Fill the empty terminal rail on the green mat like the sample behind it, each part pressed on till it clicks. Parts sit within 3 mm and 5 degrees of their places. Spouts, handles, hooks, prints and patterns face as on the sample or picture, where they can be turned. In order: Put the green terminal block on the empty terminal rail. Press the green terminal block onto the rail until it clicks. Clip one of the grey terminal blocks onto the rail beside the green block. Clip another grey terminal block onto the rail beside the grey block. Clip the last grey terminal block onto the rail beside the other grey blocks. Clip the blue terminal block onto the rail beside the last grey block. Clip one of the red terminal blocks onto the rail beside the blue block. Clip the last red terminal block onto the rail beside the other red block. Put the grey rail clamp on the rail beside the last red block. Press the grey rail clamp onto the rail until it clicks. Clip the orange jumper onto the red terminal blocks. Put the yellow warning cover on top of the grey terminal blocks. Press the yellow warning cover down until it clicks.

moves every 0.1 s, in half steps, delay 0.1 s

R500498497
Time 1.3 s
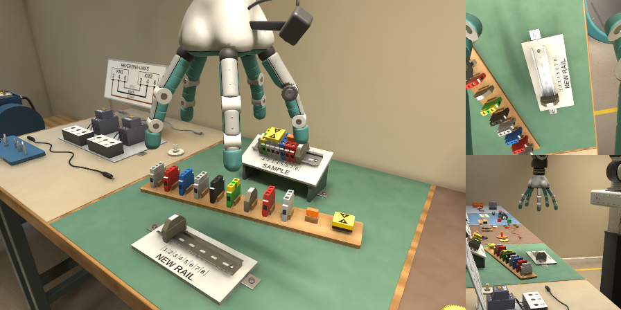C524 R497533341500600500403500522158t500410647i585472647m553573647r447573647l415472647e455406274

Ri502499499l498499499
Ri510497495l490497495
Ri519494489l481494489
Ri518494489l482494489
Ri516495489l484495489
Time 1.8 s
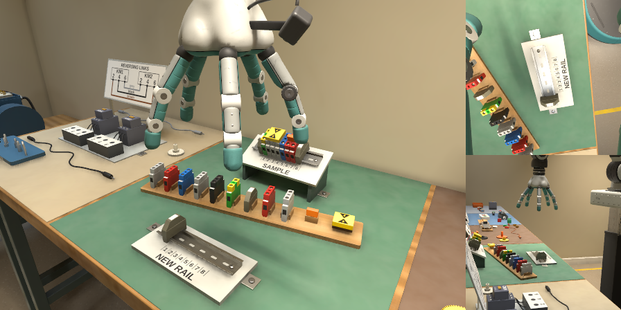C524 R497533341500600500403500522158t500410647i601467638m553573647r447573647l399467638e455406274

Ri512496491l488496491
hold
hold
hold
R499500504500508500500t500504500m498497500r502497500
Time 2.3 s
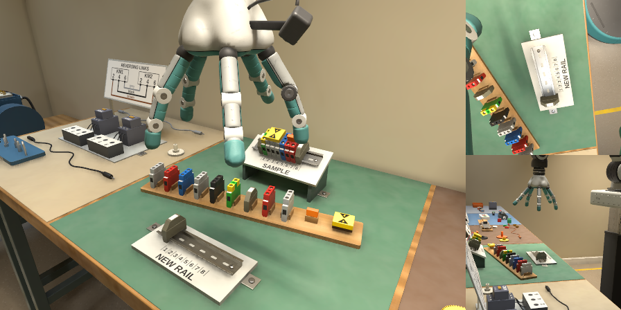C524 R497533341500600500403500522158t500410647i612463630m553573647r447573647l388463630e455406274

R496502512500516500500t500507500m496494500r504494500
R495504521500526500500t500510500m494492500r506492500
R494506525500534500500t500510500m494492500r506492500
R493506531500538500500t500508500m494492500r506492500
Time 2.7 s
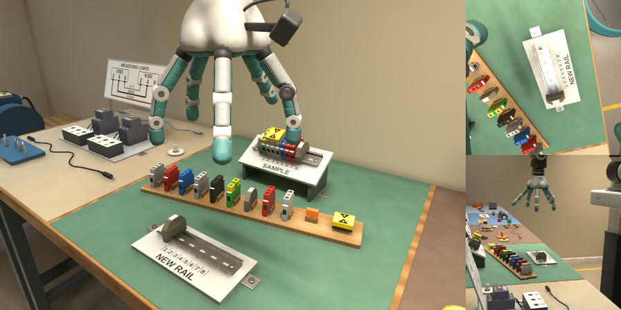C524 R497533345500600499407500537145t500419647i612464630m547565647r453565647l388464630e456407278

R491506538503538500500t500506500m494492500r506492500
R488508541503538500500t500505500m494491500r506491500
R489508544500538500500t500506500m494491500r506491500
R491508540500538500500t500507500m494491500r506491500
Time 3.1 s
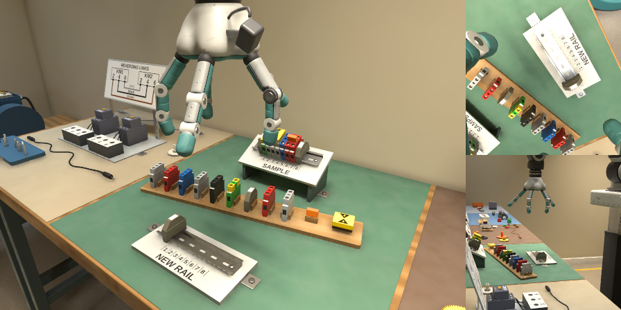C524 R495535354500600500421500562122t500428647i612464630m540555647r460555647l388464630e457410284

R492508536500538500500t500507500m493491500r507491500
R493506531502538501500t500508500m497497500r503497500
R495506528502538501500t500508500m497497500r503497500
R496504524501538498500t500508500m498497500r502497500
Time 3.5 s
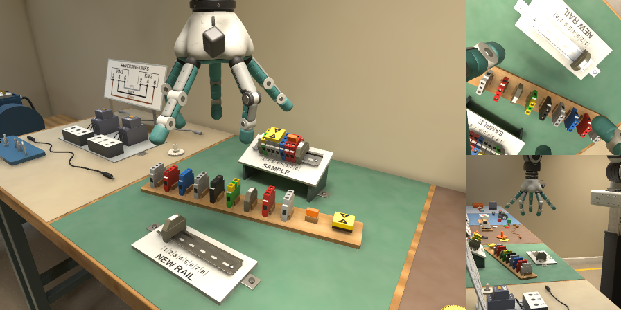C524 R493537362500600500442500582103t500438647i612464630m534547647r466547647l388464630e458414289

R495504518500536500500t500497500i501500499m499499500r501499500l499500499
R496500512502530501500t500511499i499500500m492488498r508488498l501500500
R498500506500522500500t500501500i501500499m499499500r501499500l499500499
R500500503t500504500
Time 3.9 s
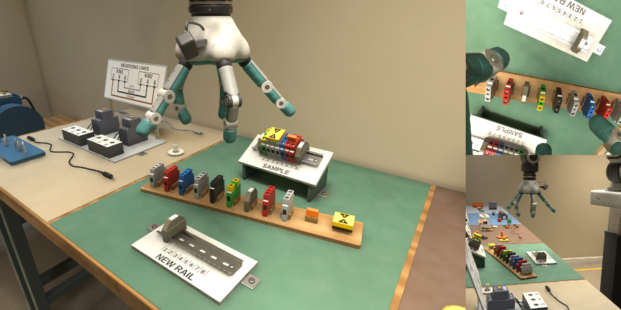C524 R492538366500600500464500593087t500445647i610464632m529540646r471540646l390464632e458415291

Rt500501500i503499498m503503500r498503500l497499498
Rt500501500i504499496m502502500r499502500l496499496
R500498497i502499498m501501500r499501500l498499498
hold
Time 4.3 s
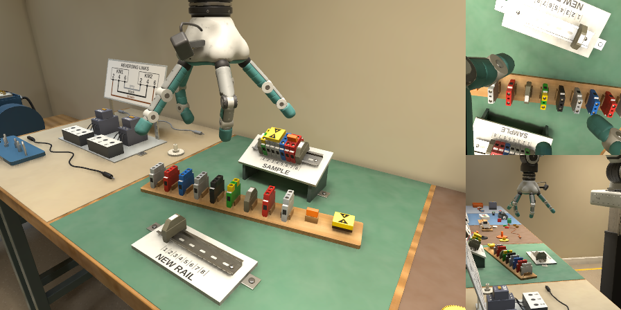C524 R492538367500600499466501594090t500446647i611464631m531543647r469543647l389464631e458415292

hold
hold
R501496496
hold
hold
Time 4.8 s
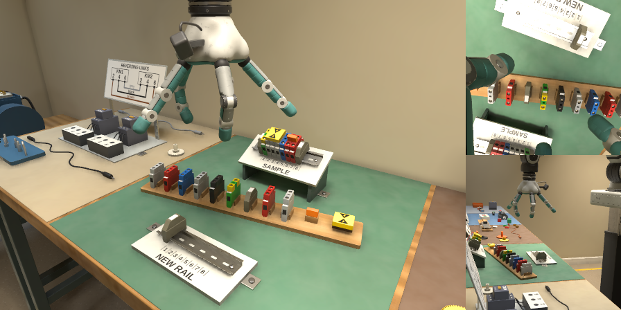C524 R492538366500600500466500594092t500446647i613463629m532544647r468544647l387463629e458415291

hold
R502506504502508501500t500502500m499499500r501498500
R506512509502518501500t500506500m497496500r503496500
R509522516502528501500t500509500m495493500r505493500
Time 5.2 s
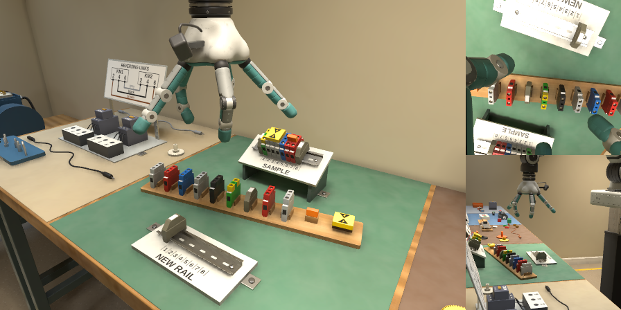C524 R492539367500600500472500596088t500448647i613463629m531543647r469542647l387463629e458416293

R510530524500534503500t500510500m493491500r506491500
R514542532499538502500t500506500m493491500r506491500
R518548537499538502500t500506500m497496500r503496500
R517552539500538503500t500502500
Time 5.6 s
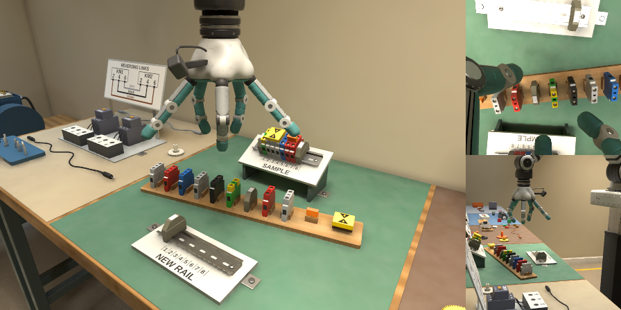C524 R495547373499600500496500600068t500457647i613463629m524534647r475533647l387463629e461421298

R518552540502538501500t500509497i499501501m496494498r504495498l501501501
R518552540502538501500t500502500i500500499m499498500r501499500l500500499
R516552540500538503500t500505499i499500500m497496499r503496499l501500500
R515548538500538503500t500497501i501500499m501501501r499501501l499500499
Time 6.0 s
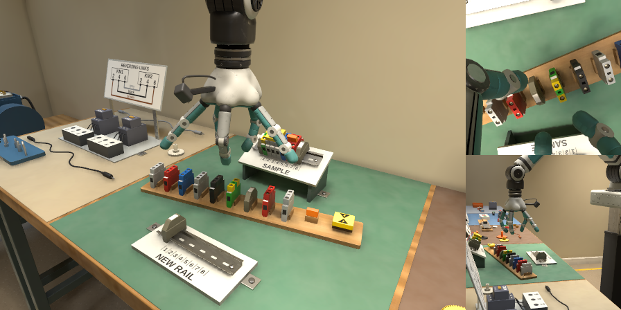C524 R499560384496600500528501596058t500463646i611464630m522530646r478531646l389464630e467436310

R514542532502536501500
R512532525502536501500
R511526520502536501500
R507518515502530501500
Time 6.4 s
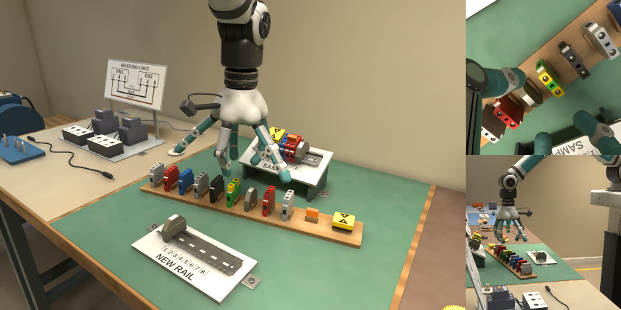C524 R502568390495600501553501585061t500461646i613464629m523531647r477531647l387464629e469445315

R505514511502522501500
R502506504502512501500
hold
hold
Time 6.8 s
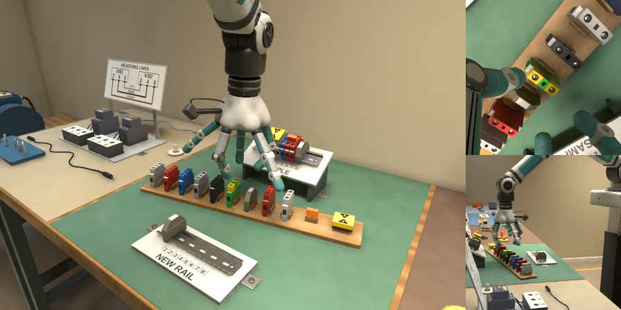C524 R502570392495600502562501579061t500461646i613464629m523531647r477531647l387464629e470447316

R500510497t500501500m498498500r502498500
R499524494m499499500r501499500
R499532494t500503499i498501502m498497499r502497499l502501502
R500532497t500501500i500499500m499498500r501499500l500499500
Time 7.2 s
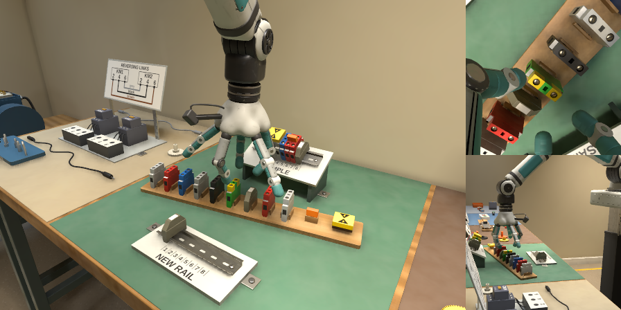C524 R502575391495600502561501579058t500462646i612464630m522530647r478530647l388464630e471450317

R500526497i500499500m499499500
R500516497t500502500i498500502m499498500r501498500l502500502
R501508498t500501500i501500500m499500500r501499500l500501500
Rm499499500
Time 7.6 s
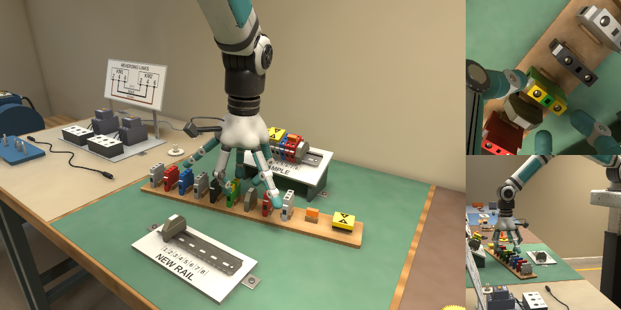C524 R502579391495600502561501579055t500464646i612463630m520528647r479529647l388463630e471452318

Rt500501500i501500499m500501500l499500499
Rm499499500r501499500
Rt500504500m497496500r503496500
Rt500507500r505493500
Rt500510500m497496500r503496500
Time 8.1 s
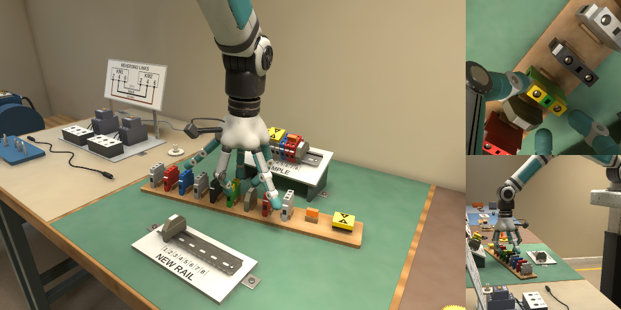C524 R502579391495600502561501579049t500467646i611464631m519526647r481526647l390464631e471453318

Rt500504500m497496500r503496500
Rt500504500m497496500r502497500
Rt500502499i501500499m499498499r502497499l499499499
Ri499500501l501500500
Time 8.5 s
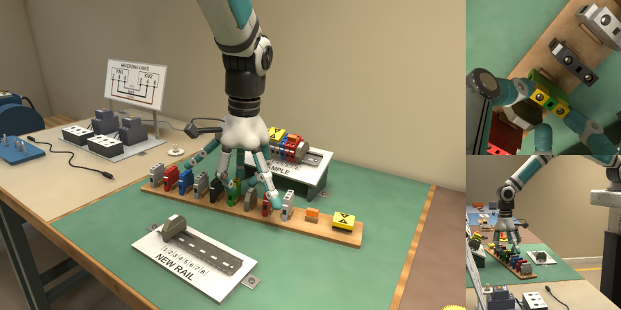C524 R502579391495600502561501579037t500473647i611464631m516522647r485521647l389464631e471453318

R500496497t500503499i498501501m499497499r501498499l501500501
R500490497i498501501l502501502
R500480497500504500500i499501501l504502504
R498466496500506500500i496501503l502501502
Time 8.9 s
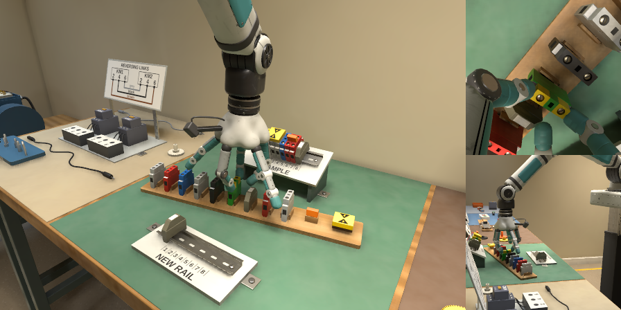C524 R502578391495600502562501579036t500474646i608465633m516523647r486519646l391464632e471452317

R494452491500508500500
R481444475500510500500
R468444455500510500500
R453454435500510500500
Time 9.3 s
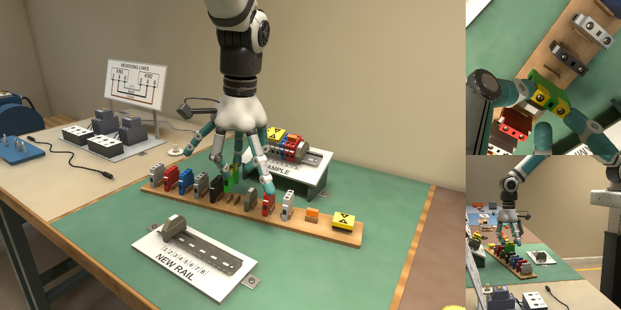C524 R498567386495600503567501574035t500474646i605466636m516523647r486519646l392465634e468440312

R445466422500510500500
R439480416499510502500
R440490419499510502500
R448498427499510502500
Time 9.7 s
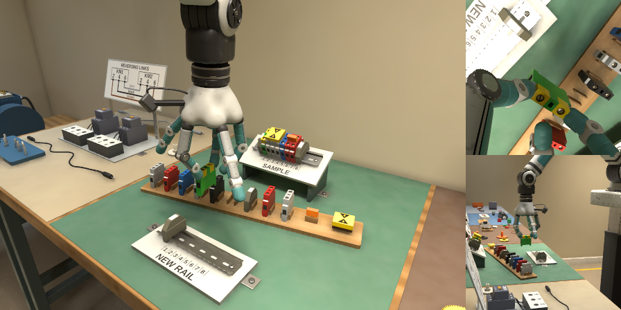C524 R486562369495600504573501569035t500474646i604466636m516523647r486519646l392465634e461425303

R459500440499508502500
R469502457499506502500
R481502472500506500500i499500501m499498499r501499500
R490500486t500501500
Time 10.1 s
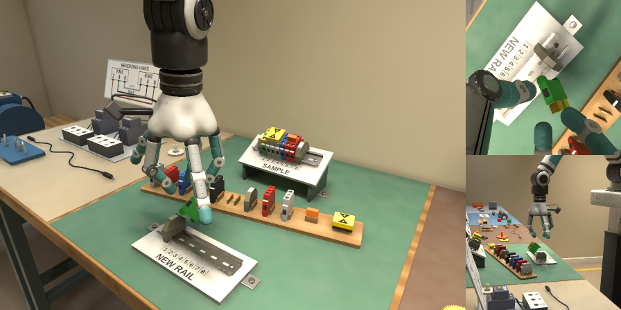C524 R479562360495600504577501564032t500476646i604466636m515520646r486519646l392465634e458420298

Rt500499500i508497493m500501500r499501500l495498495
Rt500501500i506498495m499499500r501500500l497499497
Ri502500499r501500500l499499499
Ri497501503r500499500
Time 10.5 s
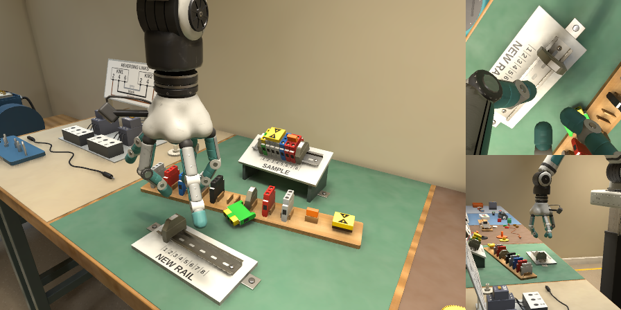C524 R478562359495600504577501564031t500477646i610464632m514519646r487519646l392465634e458420298

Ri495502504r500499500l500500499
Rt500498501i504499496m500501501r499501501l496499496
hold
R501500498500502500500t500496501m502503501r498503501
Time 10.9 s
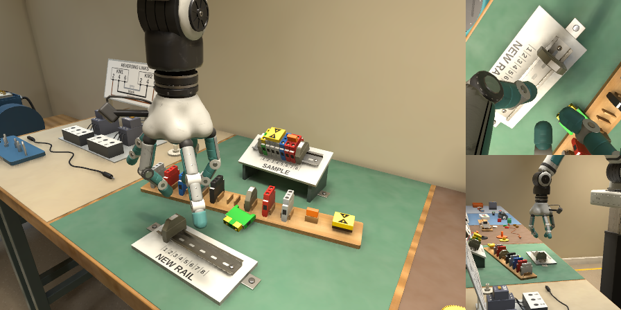C524 R478562359495600504577501564031t500476646i608465633m514519646r486519646l390464632e458420298

R506500502498508499500t500494500m504505500r496506500
R514500505498516499500t500491500m506507500r494508500
R517502507498528499500t500490500m507509500r493509500
R521502512497536498500t500489500m507509500r493509500
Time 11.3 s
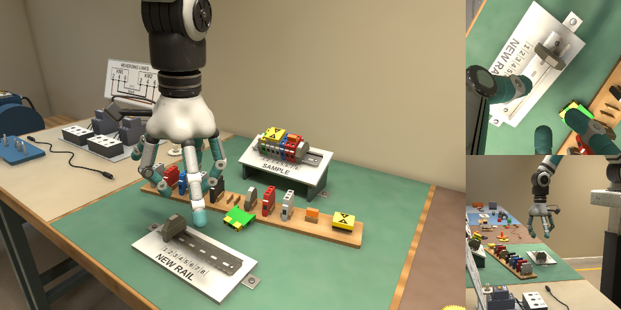C524 R480563361496600503584501554050t500466647i612464629m519526647r481526646l388464630e459421299

R526504516497538498500
R530506516497538498500t500496500
R533510519496538499500
R537512521497538498500
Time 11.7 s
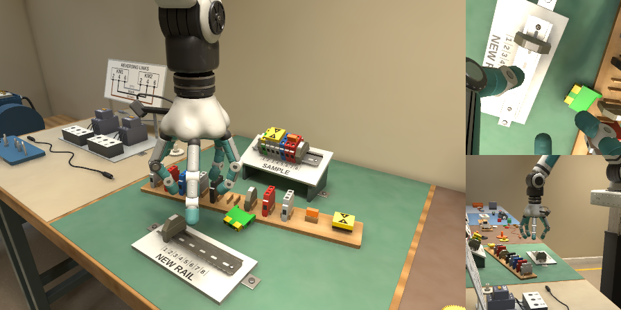C524 R486564364498600501595501532065t500459647i612464629m524532647r476532646l388464630e460424301

R537514521497538498500
R535516520497536498500
R535520520497536498500
R533522519497538498500
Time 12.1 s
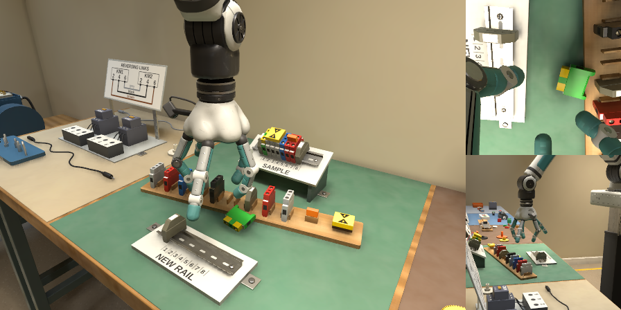C524 R493568369499600498600501504065t500459647i612464629m524533647r476533646l388464630e464430306

R530524516497538498500
R527526514497538498500
R519526511497538498500
R514526508498538496500
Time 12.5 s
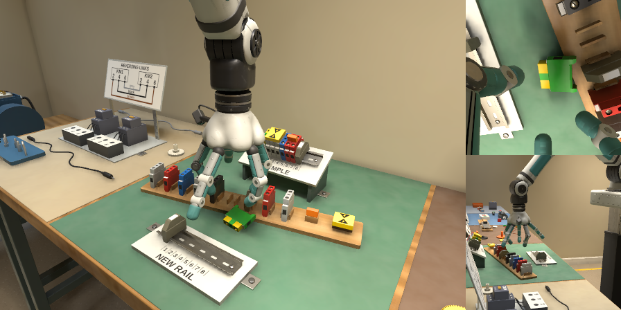C524 R500575373500600494596499471065t500459647i612464629m524533647r476533646l388464630e469440311

R509524504498536496500
R506522502497536498500
R502520501497538498500
R500516500497536498500
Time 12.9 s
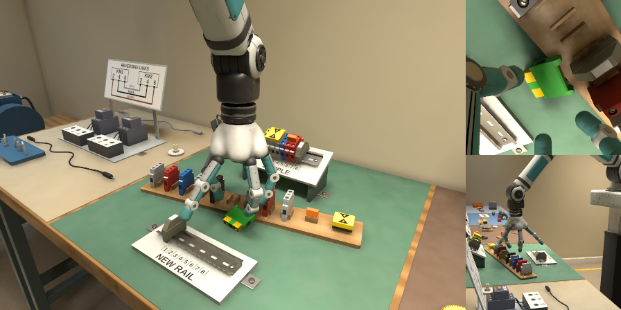C524 R502579374500600492586496449065t500459647i612464629m524533647r476533646l388464630e470444314

R501510498497528498500
R501506498498520499500
R500504497
R500500497500502500500
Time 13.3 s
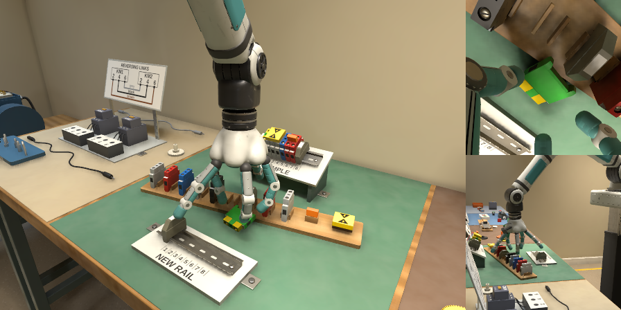C524 R502582374499600490574494433065t500459647i612464629m524533647r476533646l388464630e471447315

hold
hold
R499514502503502502500
R500528503507502505500
R500530500
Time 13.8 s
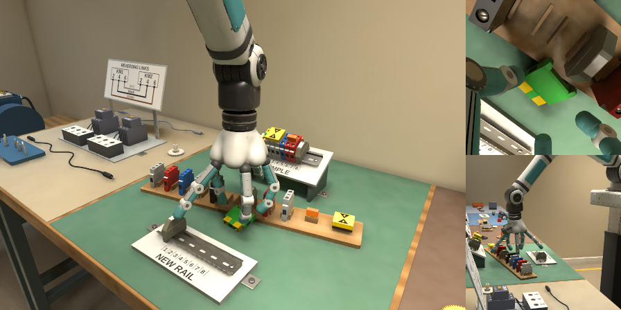C524 R501584374498600492574496433065t500459647i612464629m524533647r476533646l388464630e472449316

R500522497
R498512499503502500500
hold
R501498498500500500500
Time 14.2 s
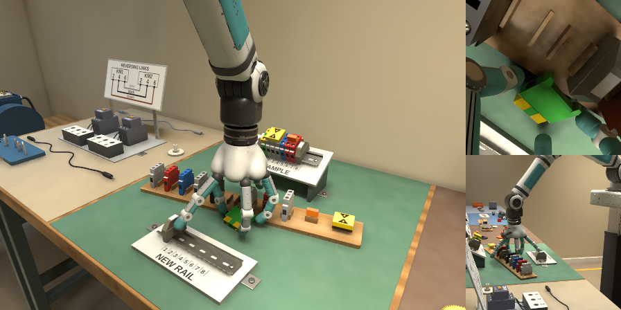C524 R501589375497600493574497432065t500459647i612464629m524533647r476533646l388464630e472451316

Rt500502500m499499500r501499500
Rt500505500m497496500r503496500
R500498497t500505500
Rt500505500m497496500r503496500
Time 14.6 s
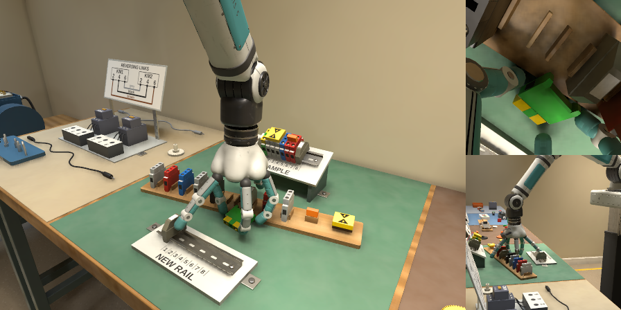C524 R502589375497600493573497432060t500462647i612464629m523531647r477531646l388464630e472451316

Rt500505500m497496500r503496500
Rt500501500m499499500r501500500
Rt500503499i498501502m498497499r502498499l502501502
Ri496501504l504501504
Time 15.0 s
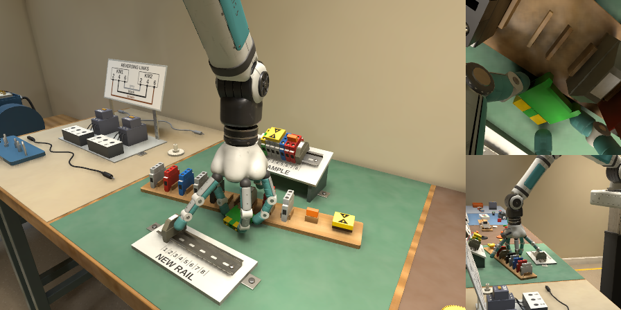C524 R501588375497600493574497432052t500466647i612464630m520528647r480527646l388464630e472451316

Rt500504499i495501504m498497499l505502504
Ri494502505r501498500l506502505
Ri495502504
Ri495502504m498496499l505501503
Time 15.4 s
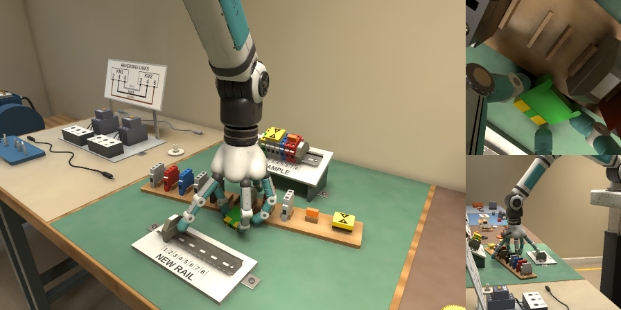C524 R501588375497600493574497432049t500468646i606466635m520528647r482525646l394466635e472451316

Rl504501503
Ri497501502
hold
R500494497
R501488498
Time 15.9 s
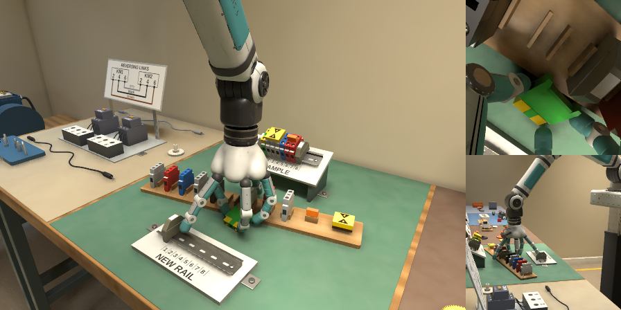C524 R501588375497600493574497432049t500468646i602467638m520528647r482525646l398467638e472451316

R501480498
R500474497
R500468497500496500500
R502464497500492500500
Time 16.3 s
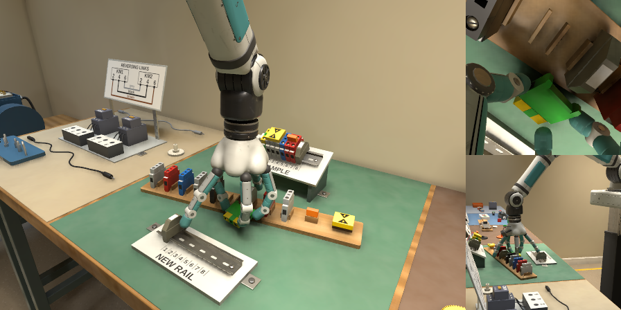C524 R501584374497600493574497432049t500468646i601467638m520528647r482525646l398467638e471447315

R507464493502482501500
R512468486502470501500
R514472483502464501500
R518474481502462501500
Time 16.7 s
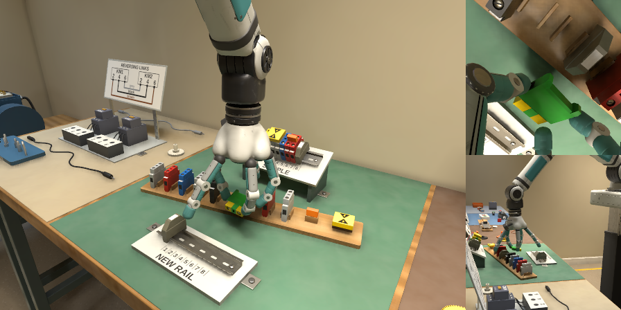C524 R503578373498600494582498443049t500468646i602467638m520528647r482525646l398467638e471443313

R522478479502462501500
R523484477500462500500
R524488476500460500500
R523490474502460501500
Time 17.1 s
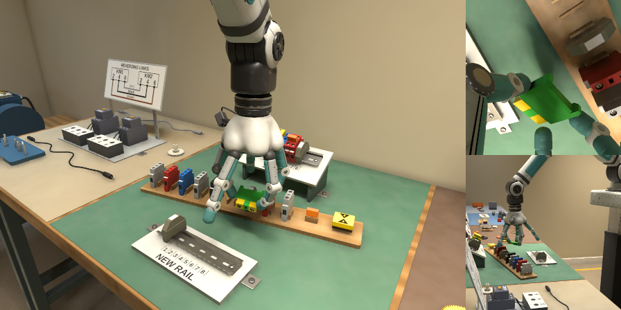C524 R507574369499600494595499468049t500468646i602467638m520528647r482525646l398467638e473439309

R524494476502462501500
R526496474503462500500
R526500474503462500500
R526502474502462501500
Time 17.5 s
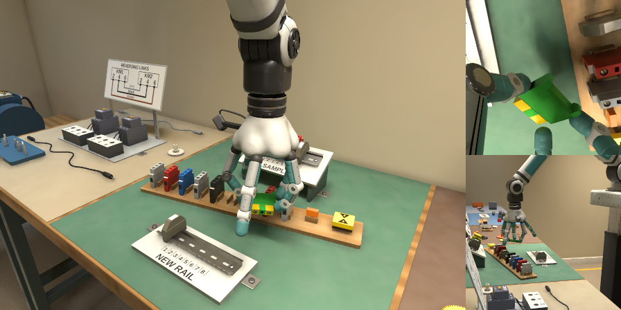C524 R513573364500600496600500501049t500468646i602467638m520528647r482525646l398467638e476437305

R523508474502462501500
R522510476502462501500
R522512476500462500500
R522516479500460500500
